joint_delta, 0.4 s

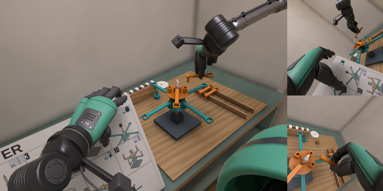R joints 122 34 -102 121 73 -106 121, 449 -109 236, 9 -8 -99, 76 -64 12, 6, tips 15 36 124, 23 57 125, 7 57 125, -10 43 56, -22 41 51. L joints -5 40 37 134 101 -67 -46, 406 251 266, 54 -39 -74, -34 70 -62, 96, tips 15 12 123, 21 -106 124, 4 -106 125, -13 -107 122, -28 -104 102. Torso joints 254. Base. Camera 75 360 565, 70 -43 -57, -57 -82 -9

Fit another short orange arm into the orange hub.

R547423457468575510584494t503526489i498487495m498488494r500500500l501499501 L500499500500501500499500 B500500500
